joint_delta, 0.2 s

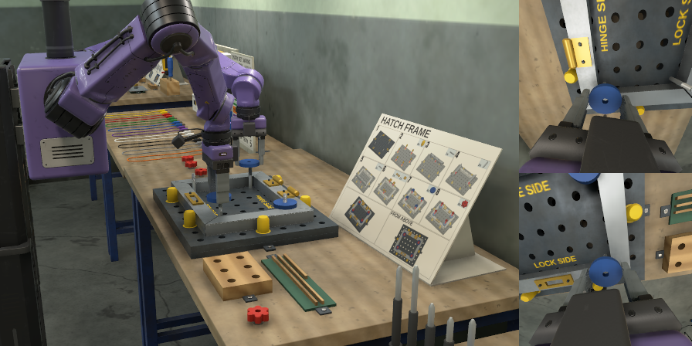R joints 141 38 33 132 -54 -61 81, 374 -174 931, 1 0 -100, 4 -100 0, 57. L joints 115 23 54 90 93 77 110, 528 97 932, 0 0 -100, -97 23 0, 57. Torso joints 752. Base. Camera 50 -1551 1384, 28 92 -27, 95 -30 -1

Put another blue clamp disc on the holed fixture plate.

R493497499495495504498489 L495497499495499497500489 B500500500
